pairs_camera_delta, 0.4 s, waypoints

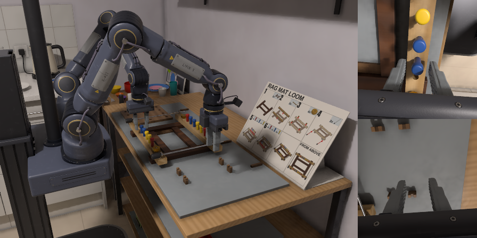R 116 88 1078, 2 93 38, 41 34 -85, 35. L -165 32 1395, 1 93 38, -91 16 -37, 36. Base. Camera 645, -1 -93 -38

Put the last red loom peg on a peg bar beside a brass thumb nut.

R: position x=+0 y=+0 z=+0 | L: position x=+0 y=-18 z=-3 rotation rx=+0.0 ry=+0.0 rz=+0.0 grip=-1 | base forward=+0 left=+0 turn_left=+0.0
